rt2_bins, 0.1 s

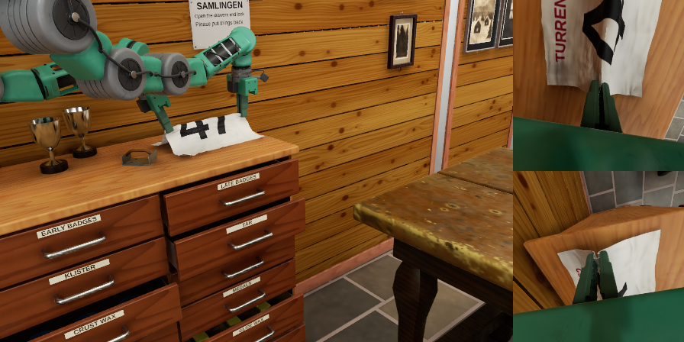R 563 -607 1001, 9 3 -100, -86 -49 -10, 7. L 419 -377 1003, 13 -30 -95, -89 -45 2, 3. Base. Camera -812 -496 1309, 93 -10 -34, -13 -99 -5

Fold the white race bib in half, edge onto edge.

0 129 130 144 134 120 127 241 131 132 144 127 130 126 241 128 128 128
